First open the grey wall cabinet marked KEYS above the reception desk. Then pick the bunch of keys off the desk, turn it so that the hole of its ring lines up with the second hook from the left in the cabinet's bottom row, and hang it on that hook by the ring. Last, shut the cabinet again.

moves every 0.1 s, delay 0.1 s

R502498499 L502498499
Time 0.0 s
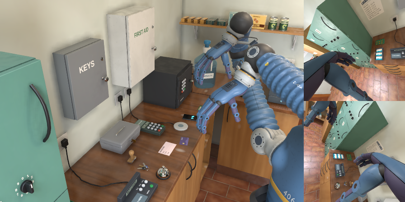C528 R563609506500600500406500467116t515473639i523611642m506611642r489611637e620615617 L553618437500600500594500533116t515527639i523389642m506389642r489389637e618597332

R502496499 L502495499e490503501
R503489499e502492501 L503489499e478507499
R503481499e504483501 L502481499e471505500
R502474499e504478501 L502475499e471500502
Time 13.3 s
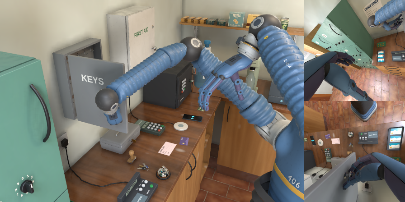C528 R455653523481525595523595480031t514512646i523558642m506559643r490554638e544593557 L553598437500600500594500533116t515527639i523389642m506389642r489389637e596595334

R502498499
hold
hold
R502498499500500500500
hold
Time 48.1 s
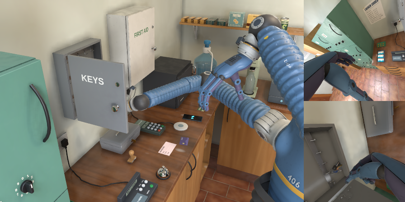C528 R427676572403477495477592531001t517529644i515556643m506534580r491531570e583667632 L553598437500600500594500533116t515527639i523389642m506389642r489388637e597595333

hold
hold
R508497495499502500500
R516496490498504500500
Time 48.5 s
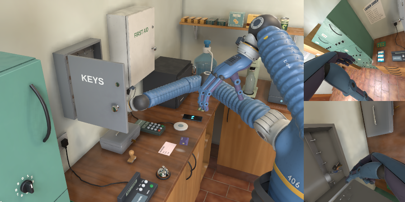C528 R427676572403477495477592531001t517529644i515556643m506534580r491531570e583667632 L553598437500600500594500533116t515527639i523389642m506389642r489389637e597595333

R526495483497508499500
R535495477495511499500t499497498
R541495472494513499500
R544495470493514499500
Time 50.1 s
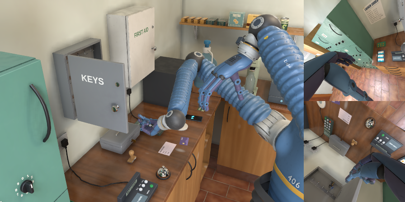C528 R483673530425494566498600507000t517531644i515556643m506534581r491531570e555618598 L553598437500600500594500533116t515527639i523389642m506389642r489388637e596595333

R485497462496508499500e481455443
R484496465496507499500e481472451
R483497474496505499500e482490466
R480498486497504499500e485500479
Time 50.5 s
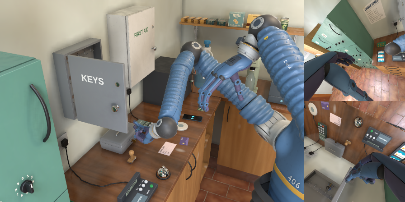C528 R478672516432498574500600502000t517531644i515556643m506534581r491531570e549605581 L553598436500600500594500533116t515527639i523389642m506389642r489389637e596595333

R477498500e490505491
R475499509
R475498515500500501500
R478497516
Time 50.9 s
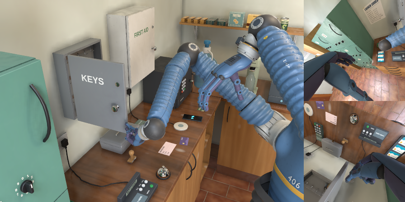C528 R466673516435501576501600499000t517531644i515556643m506534581r491531570e545606577 L552598437500600500594500533116t515527639i523389642m506389642r489389637e596595334

R483497516
R489497516
R496498518500499500500
R503498519500498500500
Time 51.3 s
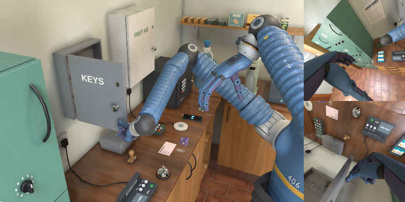C528 R459672523436501576500600499000t517531644i515556643m506534581r491531570e547608581 L553598437500600500594500533116t515527639i523389642m506389642r489389637e596595333

R509498523500497500500e512512525
R512498526500496500500e515516531
R512498529500496500500t498494499
R511498531500496500500t498495499
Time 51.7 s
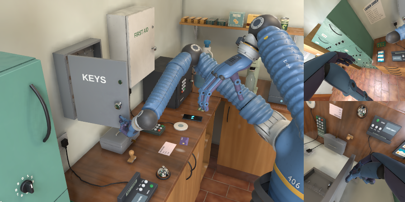C528 R462673534432501573501600499000t517531644i515556643m506534581r491531570e555613595 L553598437500600500594500533116t515527639i523389642m506389642r489389637e596595334

R510498531500495500500
R509498531500495500500
R506497532501495500500
R504498533501495501500t498495499
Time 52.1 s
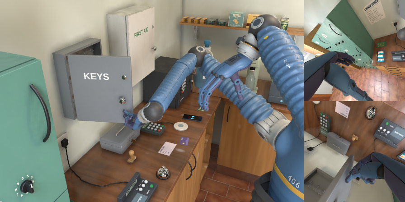C528 R465673547427501568501600499000t516531644i515556643m506534581r491531570e565622610 L553598437500600500594500533116t515527639i523389642m506389642r489388637e596595333

R503498533500496501500
R501498533500496500500e522541531
R499498532500495500500t499496499e522544529
R497498532500495500500t499495499
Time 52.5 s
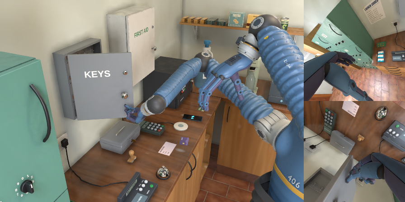C528 R464672561422501563501600499000t516530644i515556643m506534581r491531570e576639624 L553598437500600500594500533116t515527639i523389642m506389642r489388637e596595333

R495497532501495500500t499496499
R494498532501496501500
R492498531500496501500
R490498530500495500500
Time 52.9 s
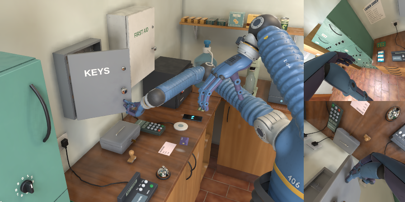C528 R462672574418501558501600500000t517530644i515556643m506534581r491531570e582654631 L553598437500600500594500533116t515527639i523389642m506389642r489389637e596595333

R489498530500495500500
R487498530500495501500
R485497528501495501500
R484497527501496501500
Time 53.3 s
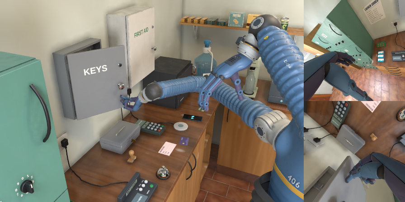C528 R456673586414501551501600499000t517530644i515556643m506534581r491531570e587674634 L553598437500600500594500533116t515527639i523389642m506389642r489389637e596595333

R483497525500496500500
R483498523500495500500
R483497521501495501500e503506501
R482498520500496501500
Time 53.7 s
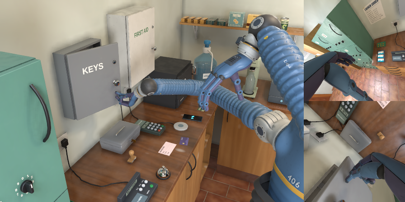C528 R447672598410501544501600499000t517531644i515556643m506534581r491531570e589683635 L553598437500600500594500533116t515527639i523389642m506389642r489388637e597596333

R483498517500497500500
R484497515500497500500
R486497512500497500500
R487497510500497500500
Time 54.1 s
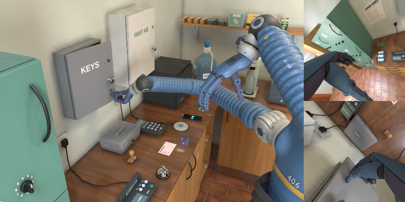C528 R439673606408501540501600500000t517531644i515556643m506534581r491531570e588680635 L553598437500600500594500533116t515527639i523389642m506389642r489389637e597596333

R489497508500497500500
R491498506t499496498
R494498504500498501500m499501501
R495497504
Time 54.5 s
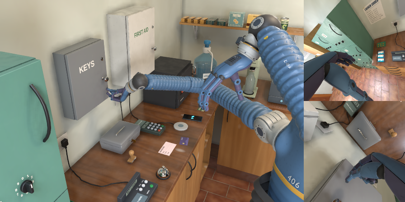C528 R433672609407501537501600499000t517532644i515556643m506534581r491531570e588677635 L553598437500600500594500533116t515527639i523389642m506389642r489388637e597596333

R497498503500499500500
R498497501t498494499m500500501
R498498501
R499497501
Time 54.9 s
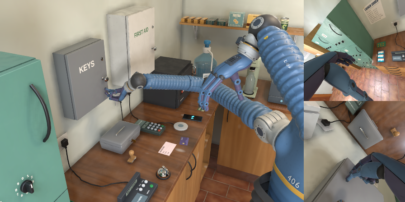C528 R431673610407501536501600499000t517533644i515556643m505535581r491531570e587676634 L553598437500600500594500533116t515527639i523389642m506389642r489389637e597596333

Rt498494500
R500498500t498493500
Rt497493500
Rt497494500
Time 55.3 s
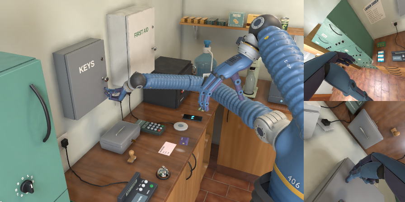C528 R431673611407501536501600499001t516529644i515555642m506534582r491531570e587675634 L553598437500600500594500533116t515527639i523389642m506389642r489388637e597596333

Rt497494500i500501500m499500500
R503497499t498492500i500503500
R507497498t498489500i500508500
R515497495t499485499i500510500m499501500
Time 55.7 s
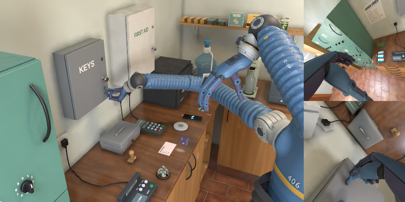C528 R432673610407501535501600499010t514522644i516559642m505534582r491531570e587676635 L552598437500600500594500533116t515527639i523389642m506389642r489389637e597596333

R525497491t501490499i501510500
R533497487t501493499i500509500
R539497485
R543498484t500497500
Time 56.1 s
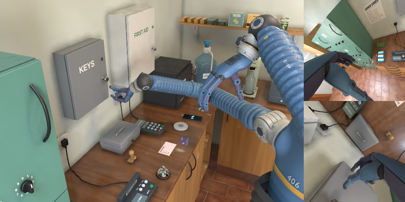C528 R442672607406501535501600499024t515514644i516570642m504535582r491532570e590689635 L553598437500600500594500533116t515527639i523389642m506389642r489389637e597596333

R544498484m501500500
R541498485e514532497
R536497487
R528498489m500500499
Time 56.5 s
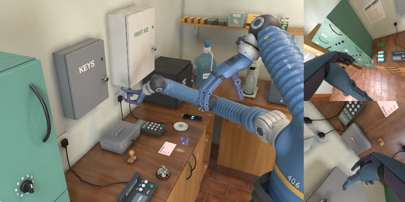C528 R461672600406501535501600499027t515511644i516572642m505535582r491532570e596708633 L553598437500600500594500533116t515527639i523389642m506389642r489388637e597595333

R519498492
R511498495
Ri499500500m501500499
R503498499
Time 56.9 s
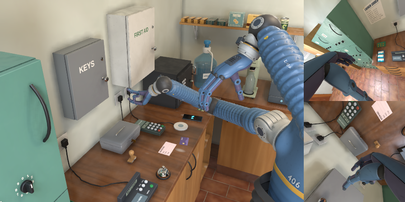C528 R466672598407501536501600499027t515511644i515572642m505535581r491532570e598712632 L553598437500600500594500533116t515527639i523389642m506389642r489388637e596596333

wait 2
Rm501500500
hold
R501498498
hold
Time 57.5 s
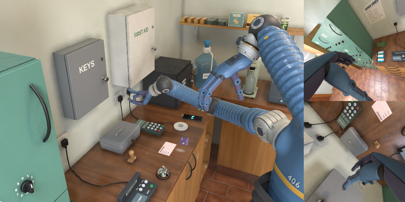C528 R466672598407501536501600499027t516511644i515572642m506535581r491532570e598712632 L553598437500600500594500533116t515527639i523389642m506389642r489389637e596596333

hold
hold
hold
hold
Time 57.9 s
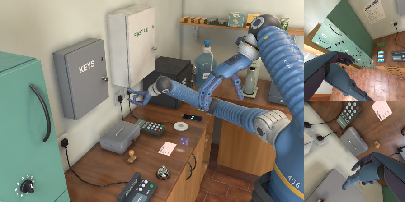C528 R466673598407501536501600499027t516511644i515572642m506535581r491532570e598712632 L553598437500600500594500533116t515527639i523389642m506389642r489389637e596596333

hold
hold
R501498499
hold
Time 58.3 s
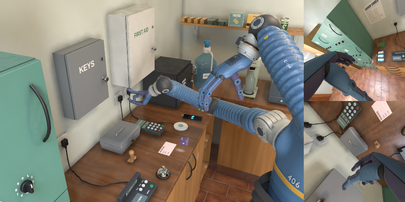C528 R466673598407501536501600499027t516511644i515572642m506535581r491532570e598712632 L553598437500600500594500533116t515527639i523389642m506389642r489388637e596596333

hold
R502497499
done
